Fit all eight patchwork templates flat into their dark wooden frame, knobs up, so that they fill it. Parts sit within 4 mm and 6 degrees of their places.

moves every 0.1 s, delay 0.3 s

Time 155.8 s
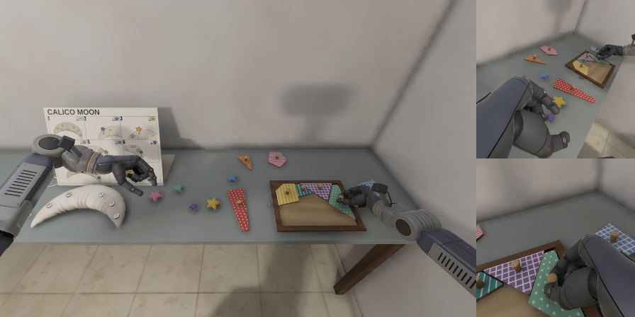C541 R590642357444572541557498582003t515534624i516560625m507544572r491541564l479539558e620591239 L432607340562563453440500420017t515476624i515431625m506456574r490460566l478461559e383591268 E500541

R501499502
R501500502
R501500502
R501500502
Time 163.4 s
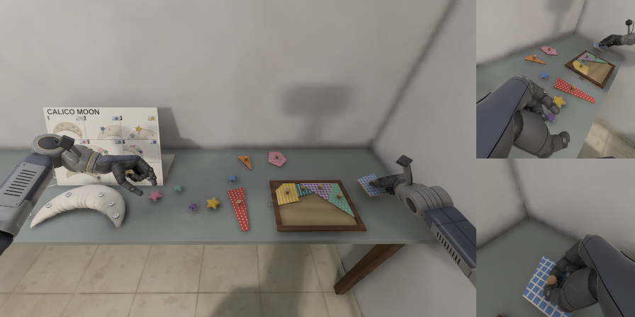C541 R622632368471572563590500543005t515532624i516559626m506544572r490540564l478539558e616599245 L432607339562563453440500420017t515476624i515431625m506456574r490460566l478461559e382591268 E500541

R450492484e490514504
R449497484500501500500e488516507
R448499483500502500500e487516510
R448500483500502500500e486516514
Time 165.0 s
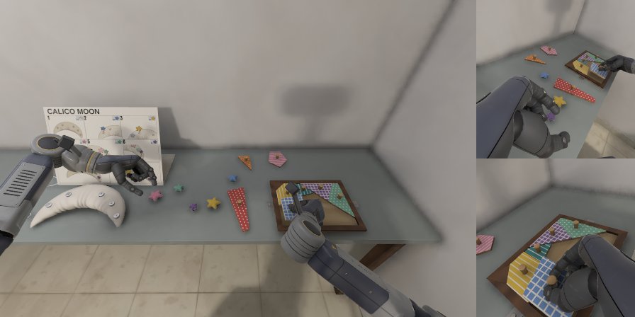C541 R545633343477572566594500534005t515532624i516559626m506544572r490540564l478539558e592622259 L433607339562563453440500420017t515476624i515431625m506456574r490460566l478461559e383591268 E500541

hold
hold
hold
hold
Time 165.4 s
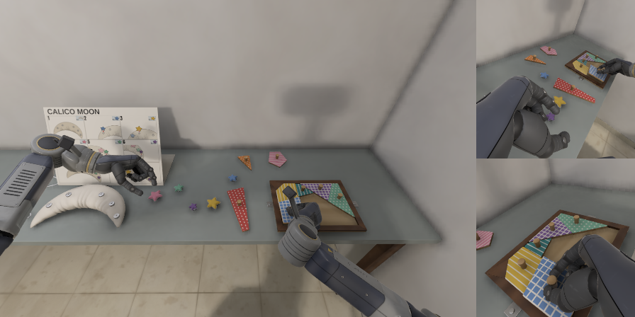C541 R544636343476572566594500534005t515532624i516559626m506544572r490540564l478539558e591623258 L432607339562563453440500420017t515476624i515431625m506456574r490460566l478461559e383591268 E500541

R502500499
hold
hold
hold
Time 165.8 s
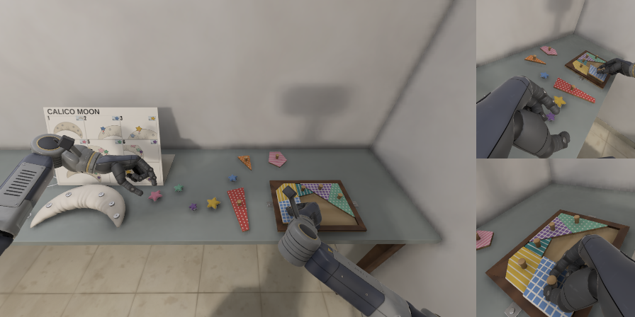C541 R544636343476572566594500534005t515532624i516559626m506544572r490540564l478539558e591623258 L432607340562563453440500420017t515476624i515431625m506456574r490460566l478461559e383591268 E500541

R504502500499502501500
R507504500
R507504500499502502500
R507504500499502502500
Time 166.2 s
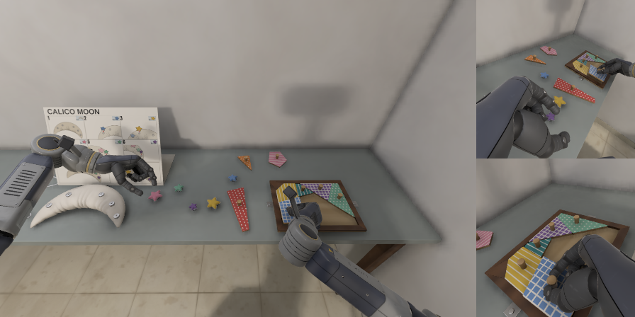C541 R544636343476572566594500534005t515532624i516559626m506544572r490540564l478539558e592623258 L432607340562563453440500420017t515476624i515431625m506456574r490460566l478461559e383591268 E500541

R505505500
R502506500499501500500
R500505499
R500504499500500500500
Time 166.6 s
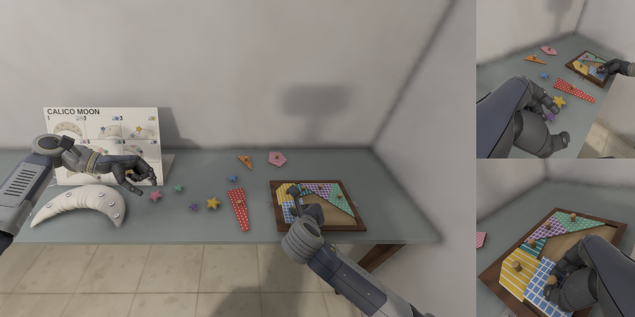C541 R547638343477572565595503531005t515532624i516559626m506544572r490540564l478539558e592623256 L432607340562563453440500420017t515476624i515431625m506456574r490460566l478461559e383591268 E500541

R501504499
R501503499
R499502499
R498501499
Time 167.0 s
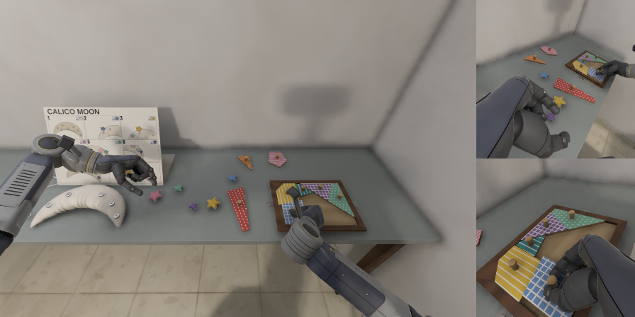C541 R547640343477573565595503530005t515532624i516559626m506544572r490540564l478539558e592623255 L433607339562563453440500420017t515476624i515431625m506456574r490460566l478461559e383591268 E500541

R498500498
R498500498
R497500499
R497500499
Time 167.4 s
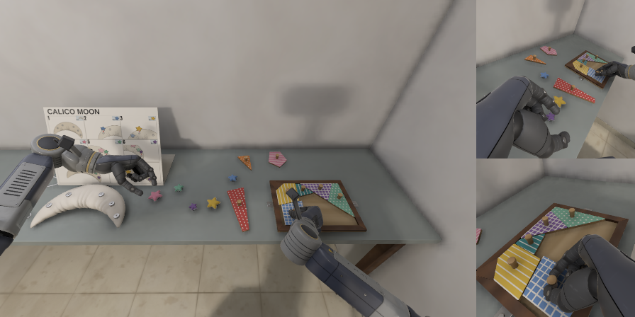C541 R547642343477573565595503530005t515532624i516559626m506544572r490540564l478539558e591624255 L432607340562563453440500420017t515476624i515431625m506456574r490460566l478461559e383591268 E500541

R498500499
R499500499
R499499499t501502500m500499499r500500499l501500499
hold
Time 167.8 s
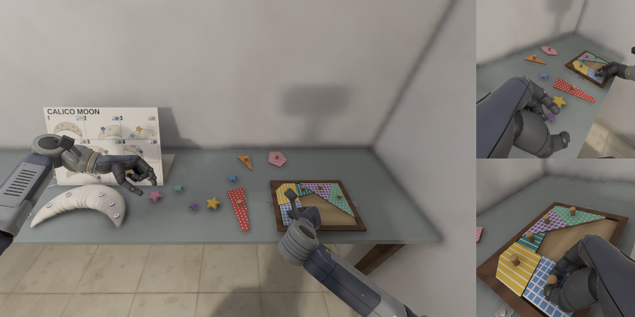C541 R545642343477573565595503530005t515532624i516559626m506544572r490540564l478539558e590624255 L432607340562563453440500420017t515476624i515431625m506456574r490460566l478461559e383591268 E500541

hold
hold
Rt500501500i500499500
Rt499500500i500499500
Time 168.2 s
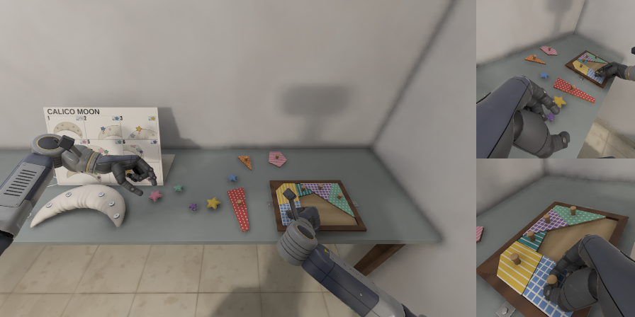C541 R545642343477573565595503530004t515532624i516559626m506544572r490540564l479539557e590624256 L432607340562563453440500420017t515476624i515431625m506456574r490460566l478461559e383591268 E500541

Rt500498500i500502500
Rt500497500i500503500
Rt500496500i499505500
Rt500493500i499509500m500500501r500500501l500500501
Rt500495500m500500502r500500502
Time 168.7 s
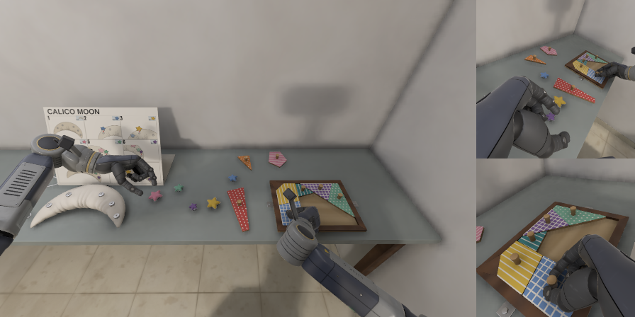C541 R545642343477573565595503530006t515531625i516559626m506543572r490540563l479539557e590624256 L432607340562563453440500420017t515476624i515431625m506456574r490460566l478461559e383591268 E500541

Rl500500502
hold
Rm500500501r500500501
hold
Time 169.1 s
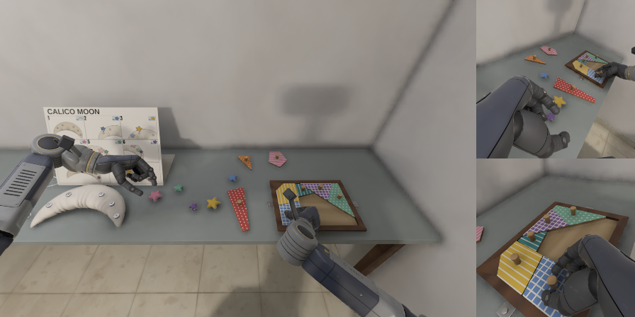C541 R545642343477573565595503530016t515524625i515568626m506543573r490540565l479539558e590624256 L432607340562563453440500420017t515476624i515431625m506456574r490460566l478461559e383591268 E500541

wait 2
R501499499
R501497499
R501495499e502497504
R500490499
R501483499
R503480503
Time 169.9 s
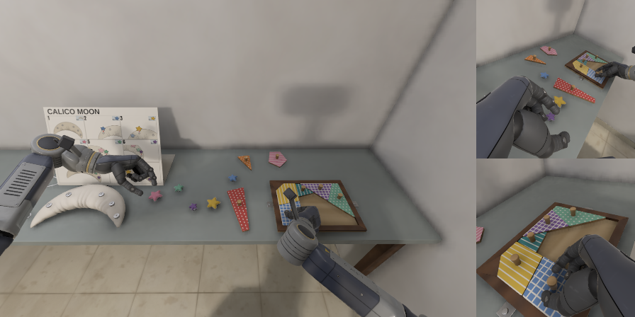C541 R545641343477573565595503530017t515524625i515569626m506543574r490540566l479539559e590624256 L432607340562563453440500420017t515476624i515431625m506456574r490460566l478461559e383591268 E500541

R507479509501501500500
R512481518501503499500e502493518
R518484528501503499500t500501500e504489523
R519488536501503499500e504487525
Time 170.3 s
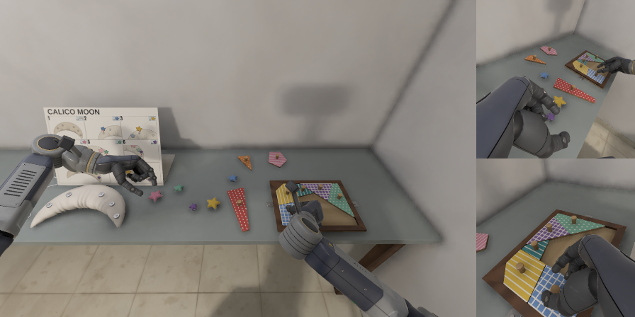C541 R546634344477573565595503530017t515524625i515569626m506543574r490540566l479539559e590623259 L433607340562563453440500420017t515476624i515431625m506456574r490460566l478461559e383591268 E500541

R514491541501502499500e501486528
R508494545501501499500e497484531
R504497548e494483532
R502499548501501500500e491482532
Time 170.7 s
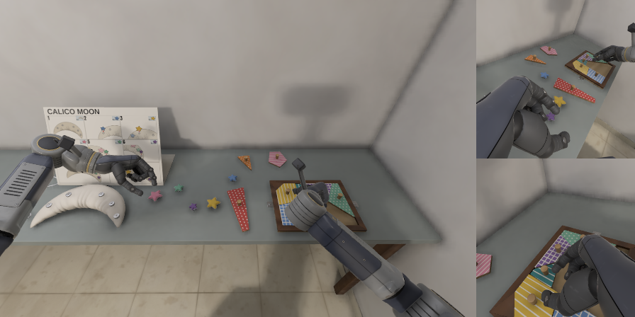C541 R553628358481572566597501526017t515525625i515569626m506543574r490540566l479539559e591619268 L432607339562563453440500420017t515476624i515431625m506456574r490460566l478461559e383591268 E500541

R501499545e490483530
R501499536e490485524
R501499525e492489516
R501500514e495494509
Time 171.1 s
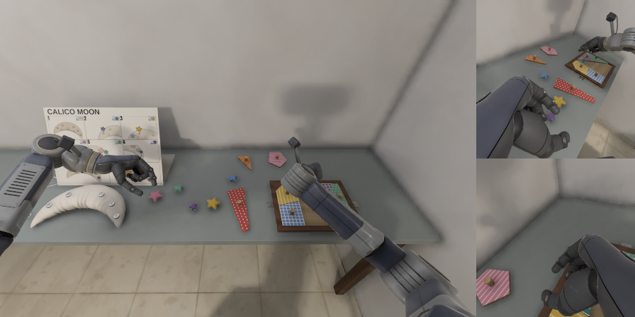C541 R554627379483572567597501524017t515525625i515569626m506543574r490540566l479539559e588612282 L433607339562563453440500420017t515476624i515431625m506456574r490460566l478461559e383591268 E500541

hold
hold
hold
hold
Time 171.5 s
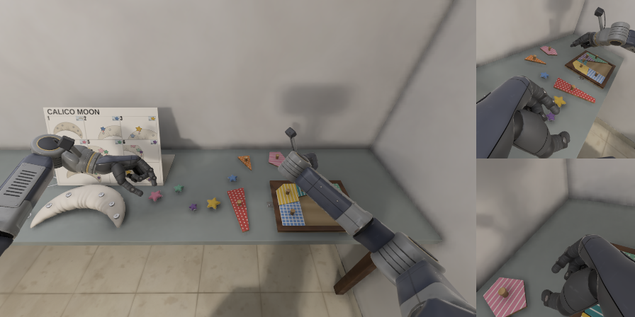C541 R554627389483572567597501525017t515525625i515569626m506543574r490540566l479539559e585607289 L432607339562563453440500420017t515476624i515431625m506456574r490460566l478461559e383591267 E500541

R497502506
R494505515
R489509525500501500500
R485513534
R483514537e470483526
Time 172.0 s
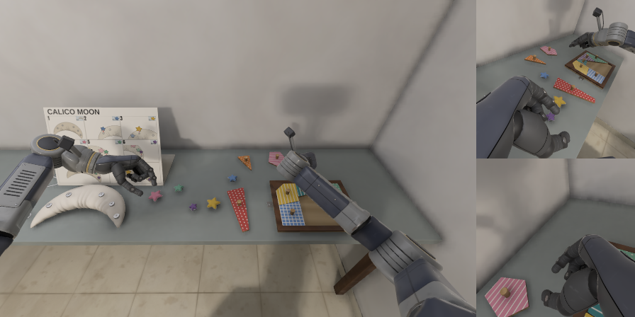C541 R553627392483572567597500524017t515525625i515569626m506543574r490540566l479539559e584607290 L432607339562563453440500420017t515476624i515431625m506456574r490460566l478461559e383591268 E500541

R484514536501500499500e467482524
R488514528e469486518
R492514519
R495513512
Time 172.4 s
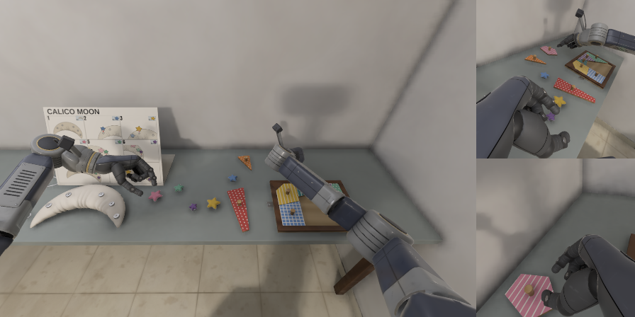C541 R547633407484572567597500524017t515525625i515569626m506543574r490540566l479539559e574601299 L433607339562563453440500420017t515476624i515431625m506456574r490460566l478461559e383591267 E500541

R497512507
R499509504
R500505502
R500502500
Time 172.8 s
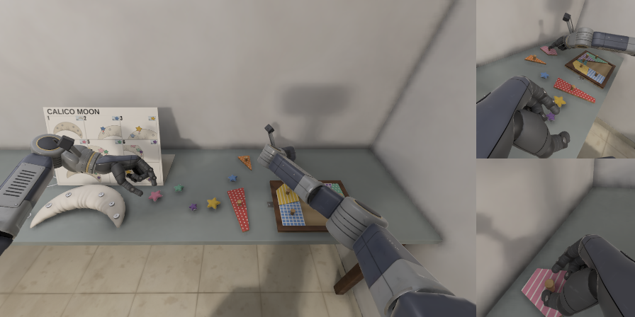C541 R543640415484572568597499524017t515525625i515569626m506543574r490540566l479539559e562597305 L433607339562563453440500420017t515476624i515431625m506456574r490460566l478461559e383591267 E500541

hold
hold
hold
R501501498t500506500i500494500
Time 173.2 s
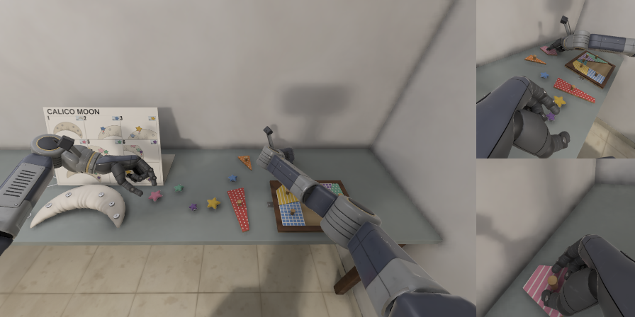C541 R542642416484572568597499524017t515525625i515569626m506543574r490540566l479539559e559597306 L433607339562563453440500420017t515476624i515431625m506456574r490460566l478461559e383591267 E500541

hold
R501501498t500506500i500493500
Rt500505500i501493500
Rt500505500i501493500
Rt500505500i501493500
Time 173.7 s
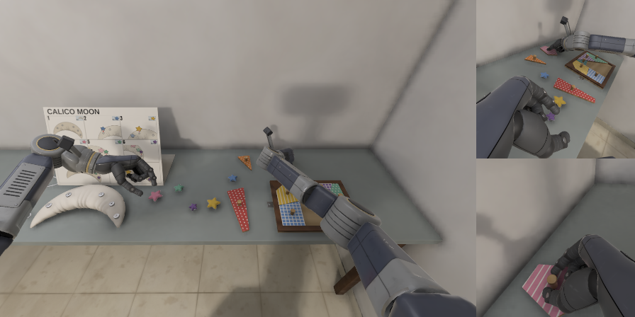C541 R542643416484572568597499524009t515530625i515564626m506543574r490540566l479539559e559597305 L433607339562563453440500420017t515476624i515431625m506456574r490460566l478461559e383591267 E500541

Rt500503499i500496499m500500499
R500498499m500500498r500500499l500500499
R500495499r500500498
R501490499l501500498
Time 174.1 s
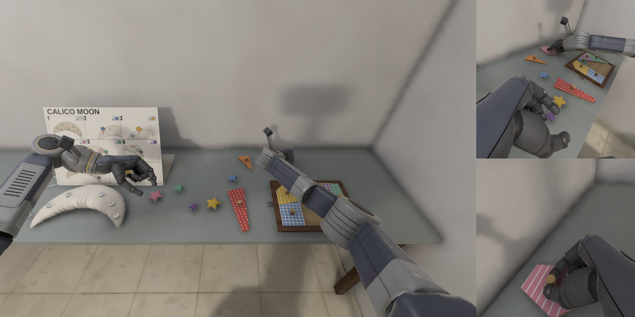C541 R542643416484572568597499524004t515533625i516559627m506543574r490540566l479539559e559597305 L433607339562563453440500420017t515476624i515431625m506456574r490460566l478461559e383591267 E500541

R502484498
R502479496500499500500
R504478492500495501500
R508480487500491501500
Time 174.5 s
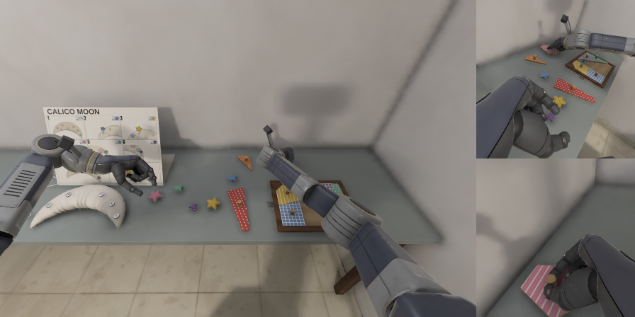C541 R542640416484572568597499524003t515533625i516558626m506544572r490540564l479539558e560597305 L433607339562563453440500420017t515476624i515431625m506456574r490460566l478461559e383591267 E500541

R511483481500486500500e540509482
R512485476500483500500e543511477
R512486474500482500500e541511473
R512487474500481500500e537509472
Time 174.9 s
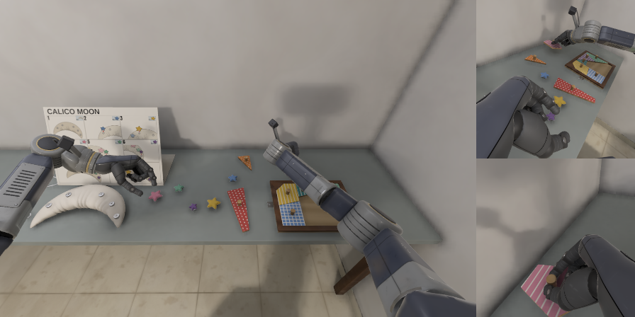C541 R544631412477572566594500533003t515533625i516558626m506543572r490540564l479539557e569598303 L433607339562563453440500420017t515476624i515431625m506456574r490460566l478461559e383591267 E500541

R512489475500481501500e533506471
R512492474500481501500e530504471
R511495474501481500500e528502471
R511498475500481500500
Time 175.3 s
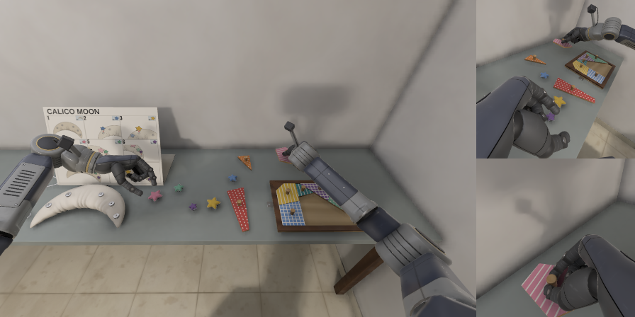C541 R549625401460572557582500558003t515533625i516558626m506543572r490540564l479539557e587602292 L432606339562563453440500420017t515476624i515431625m506456574r490460566l478461559e383591267 E500541

R512499475500481501500
R512499475500481501500
R512499475500481500500
R512500476500481500500
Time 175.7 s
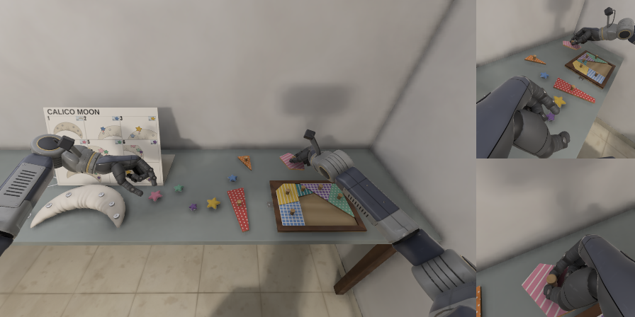C541 R553624389446572544562500578003t515533625i516558626m506543572r490540564l479539557e599604279 L432607339562563453440500420017t515476624i515431625m506456574r490460566l478461559e383591268 E500541

R511501476499481500500
R511502476499481500500e512491485
R511504475500481500500e507498486
R511506475500481500500
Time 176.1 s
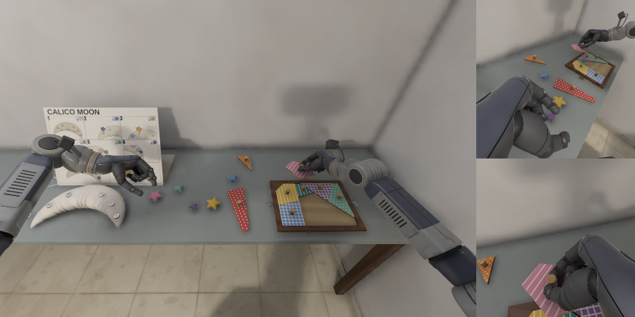C541 R557624378435572527538500593003t515533625i516558626m506543572r490540564l479539557e609600268 L432607339562563453440500420017t515476624i515431625m506456574r490460566l478461559e383591268 E500541

R510506476500481500500
R510507476500481500500
R509509477500483500500
R508511480500485500500
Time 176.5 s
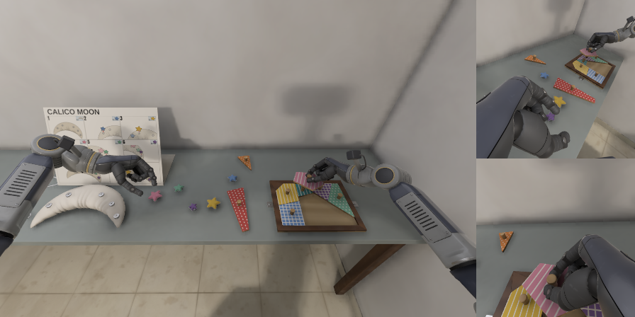C541 R562626367431572507510500599003t515533625i516558626m506543572r490540564l479539557e612600261 L432607339562563453440500420017t515476624i515431625m506456574r490460566l478461559e383591268 E500541

R505513486500489500500
R502515492500494500500
R501513496500497500500e498502502
R500509498
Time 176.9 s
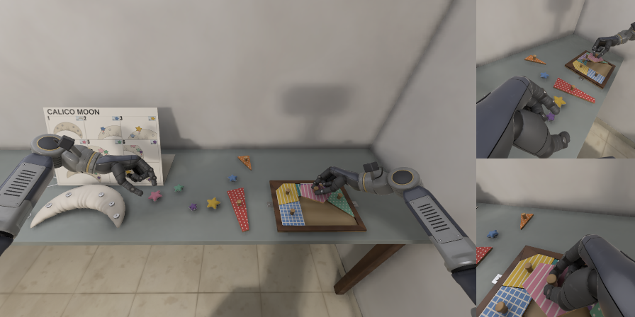C541 R566631357431572491486500599003t515533625i516558626m506543572r490540564l479539557e611603259 L432607339562563453440500420017t515476624i515431625m506456574r490460566l478461559e383591268 E500541

R500504499
hold
hold
R502502498500498500500
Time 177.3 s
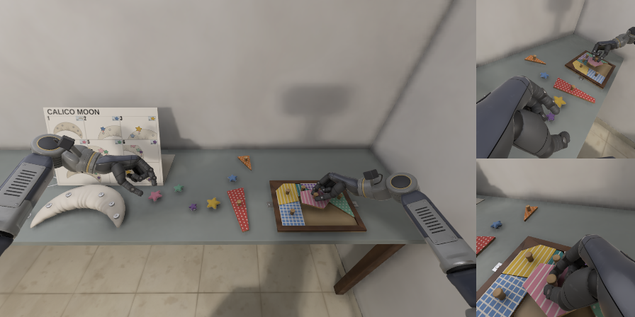C541 R566636356431572488482500598003t515533625i516558626m506543572r490540564l479539557e610604259 L432607339562563453440500420017t515476624i515431625m506456574r490460566l478461559e383591268 E500541

R503505497501496500500
R502505496501496501500
R502505496501496501500
R501505498
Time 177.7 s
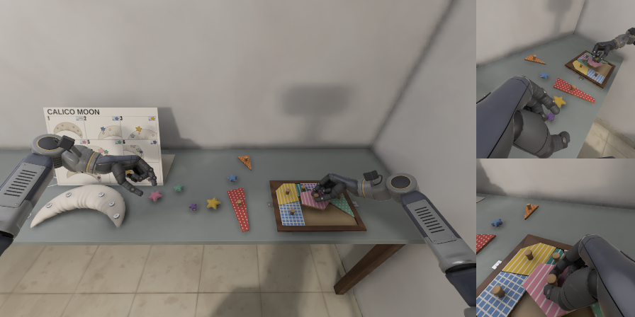C541 R567637355432572486480500598003t515533625i516558626m506543572r490540564l479539557e610604259 L432607339562563453440500420017t515476624i515431625m506456574r490460566l478461559e383591268 E500541

R501505499
R500505499
R500505499
R500504499
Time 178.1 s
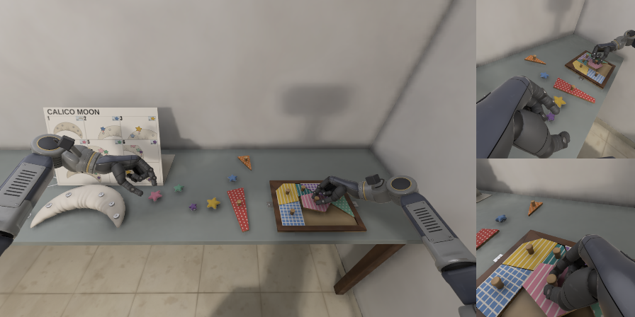C541 R567640354432571484476498597003t515533625i516558626m506543572r490540564l479539557e609605260 L432607339562563453440500420017t515476624i515431625m506456574r490460566l478461559e383591268 E500541

R500503499
R500501500
R499500502
R499500502
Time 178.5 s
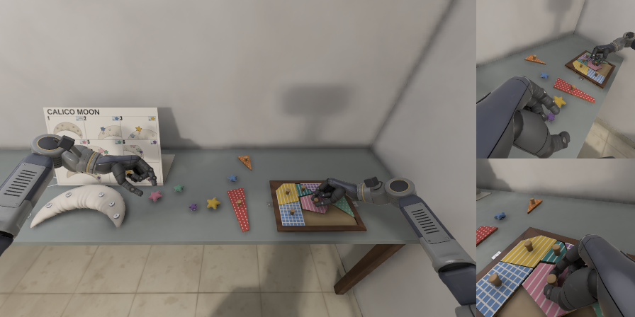C541 R567642354432571484476498597003t515533625i516558626m506543572r490540564l479539557e608606260 L432607339562563453440500420017t515476624i515431625m506456574r490460566l478461559e383591268 E500541

R499500502
R499499502
R499500502
R500500501500499500500
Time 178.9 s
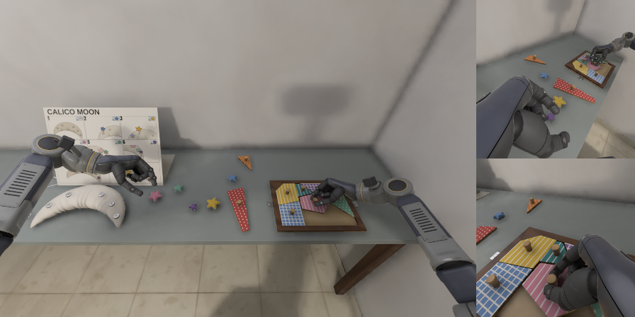C541 R567642355432571484476498597003t515533625i516558626m506543572r490540564l479539557e608606261 L432607339562563453440500420017t515476624i515431625m506456574r490460566l478461559e383591268 E500541

hold
R500499499
hold
Rt501501499i500499499m500500499
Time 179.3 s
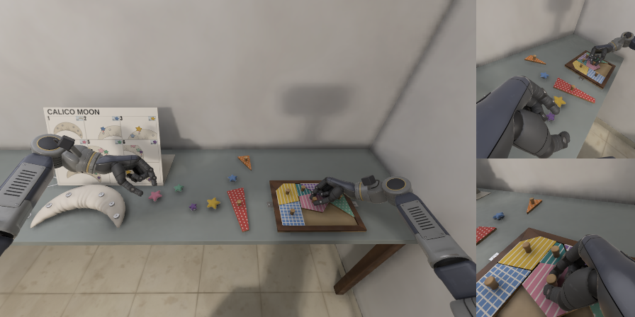C541 R567643356432571483475499597003t515533625i516558626m506543572r490540564l479539557e607606262 L432607339562563453440500420017t515476624i515431625m506456574r490460566l478461559e383591268 E500541

Rt500501500i500499500
Rt500499500i500501500m500500501
Rt500498500i500502500m500500501
Rt500496500i500504500
Rt500495500i499505500
Rt500492500i499510500r500500501l500500501
Rt500495500m500500501l500500502
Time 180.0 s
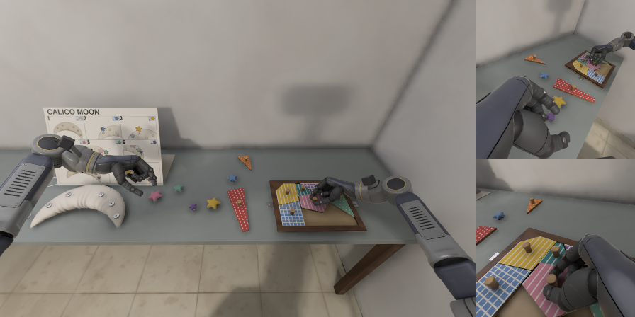C541 R567642356432571483475499597005t515532624i516559626m506544573r490540564l479539557e607606262 L432607339562563453440500420017t515476624i515431625m506456574r490460566l478461559e383591268 E500541

Rr500500502
hold
R500499499
hold
